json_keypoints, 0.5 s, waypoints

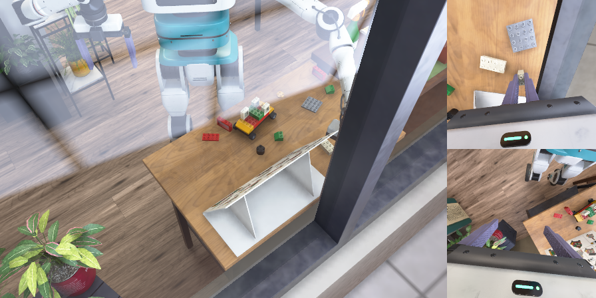R 377 -227 372, 0 0 -100, 0 100 0, 128. L 535 514 31, 0 0 -100, 59 81 0, 15. Base. Camera 1340 163 1215, -59 -4 -81, 0 100 -5
{"right": {"points": [376.6, -227.2, 492.1, 376.6, -301.1, 372.1, 376.6, -153.1, 372.2]}, "left": {"points": [535.3, 513.6, 151.0, 545.5, 527.8, 31.0, 524.8, 499.7, 31.0]}, "base": [0.0, 0.0, 0.000]}

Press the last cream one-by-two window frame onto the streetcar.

{"right": {"points": [376.5, -227.2, 492.1, 376.5, -301.1, 372.1, 376.6, -153.1, 372.2]}, "left": {"points": [513.2, 504.6, 220.4, 524.1, 513.3, 100.4, 502.5, 495.9, 100.4]}, "base": [0.0, 0.1, 0.000]}
